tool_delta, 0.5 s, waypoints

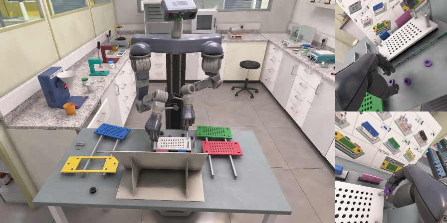R -76 735 911, 0 100 0, -37 0 -93, 13, tips 15 31 125, 24 57 126, 6 60 125, -10 43 56, -22 42 51. L 100 778 1077, -1 100 0, 4 0 100, 30, tips 15 -25 124, 23 -70 125, 6 -70 124, -10 -40 66, -22 -39 59. Base. Camera 854, -1 52 85, 100 2 0

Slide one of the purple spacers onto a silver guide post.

R500500500500500500487t502514496i498492497m500495498r500500500l500500500 L500500527500500500504t500502501i500498501m500499501r500500500l500500501 B500500500
